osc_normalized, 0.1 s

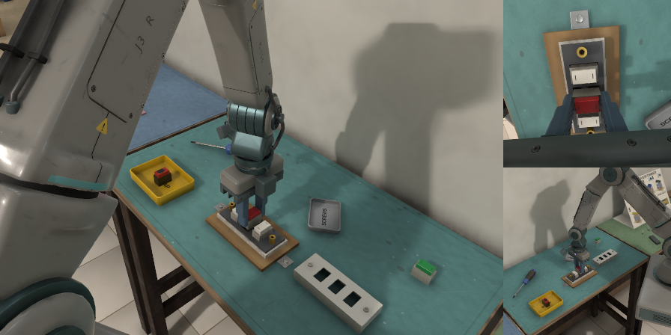R 509 -34 53, 0 0 -100, 88 -48 1, 33. Base. Camera -13 -214 589, 75 26 -61, 34 -94 2

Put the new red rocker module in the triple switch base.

[0.001, 0.000, -0.018, 0.000, 0.000, 0.000, 0.59, 0.000, 0.000, 0.000]
